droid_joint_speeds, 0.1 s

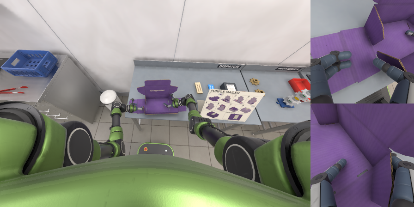R joints 5 22 39 52 -84 -26, 594 -80 32, 53 68 -51, 85 -43 32, 76, tips 0 -47 145, 12 46 146, -12 46 146. L joints 19 -2 77 62 -89 31, 499 185 42, 53 -37 -77, -34 -92 21, 45, tips 0 32 130, 12 -31 131, -12 -30 131. Torso joints 759. Base. Camera 94 4 944, 44 3 -90, 7 -100 0

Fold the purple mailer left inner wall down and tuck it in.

[0.00, 0.00, 0.01, 0.00, 0.00, 0.00, 0.42, 0.000, 0.000, 0.000, 0.000, 0.000, 0.000, 0.000, 0.000, 0.000, -0.13, -0.38, 0.75, -0.26, -0.42, 0.37, 0.64, 0.000, 0.000, 0.000, 0.000, 0.000, 0.000, 0.000, 0.000, 0.000, -0.001, 0.000, 0.000, 0.00]
